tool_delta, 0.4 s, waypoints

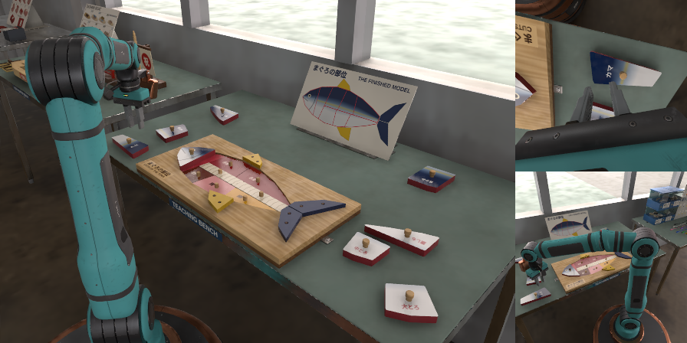R -415 563 1325, 0 100 -1, -92 0 38, 29. Base. Camera 663, -1 49 87, 100 3 0

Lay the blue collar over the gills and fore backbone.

R492549532500499495503 B500500500
